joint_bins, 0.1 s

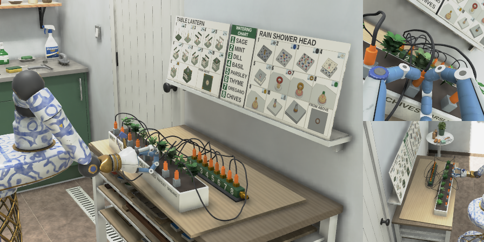R joints 107 61 33 117 -90 -58 96, 389 -382 980, 100 -4 -6, -4 -100 0, 6, tips 0 -14 132, 7 6 131, -3 9 131. Torso joints 577. Base. Camera -369 -1752 1623, 51 81 -31, 85 -53 0

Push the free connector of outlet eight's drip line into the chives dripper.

128 128 128 128 128 128 128 4 128 128 128 128 128 128 128 128 128 128 128 128 128
